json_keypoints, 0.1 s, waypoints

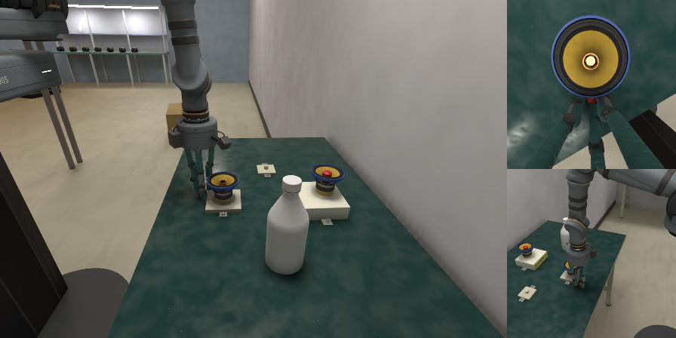R 504 49 17, 0 -1 -100, 7 -100 1, 25. Base. Camera 591 -562 404, 8 88 -47, 100 -8 2
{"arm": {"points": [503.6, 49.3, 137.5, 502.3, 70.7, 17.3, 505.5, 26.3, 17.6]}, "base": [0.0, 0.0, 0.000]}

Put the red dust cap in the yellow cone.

{"arm": {"points": [503.7, 48.2, 137.4, 501.7, 75.4, 17.4, 506.4, 20.9, 17.4]}, "base": [0.1, 0.0, 0.000]}
